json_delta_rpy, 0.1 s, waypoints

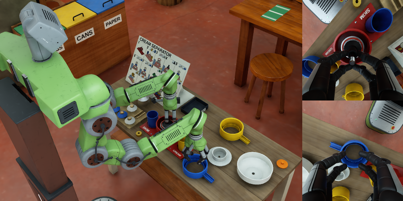R 454 -317 860, 0 0 -100, -39 92 0, 30, tips 19 -23 146, 18 23 147, -18 23 147, -18 -23 146. L 540 -68 880, 0 0 -100, 70 71 0, 17, tips 18 16 147, 18 -17 147, -18 -6 143, -18 6 143. Base. Camera -311 -1011 2174, 45 58 -68, 74 -66 -7

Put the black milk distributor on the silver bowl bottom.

{"right": {"position": {"x": 0.4, "y": 0.5, "z": 0.3}, "rotation": {"roll": 0.2, "pitch": 0.2, "yaw": 0.8}, "index": {"index_x": 0.0, "index_y": -0.1, "index_z": 0.1}, "middle": {"middle_x": 0.0, "middle_y": -0.8, "middle_z": -0.8}, "ring": {"ring_x": 0.0, "ring_y": -0.1, "ring_z": -0.1}}, "left": {"position": {"x": 0.0, "y": 0.1, "z": -0.9}, "rotation": {"roll": -0.6, "pitch": -0.6, "yaw": 0.0}, "grip": 0.02, "thumb": {"thumb_x": 0.0, "thumb_y": -2.9, "thumb_z": -1.0}, "index": {"index_x": -1.0, "index_y": 4.1, "index_z": -1.1}, "middle": {"middle_x": 0.0, "middle_y": 1.0, "middle_z": 0.0}, "ring": {"ring_x": 0.0, "ring_y": -1.0, "ring_z": 0.0}}, "base": {"forward": 0.3, "left": -0.1, "turn_left": 0.0}}
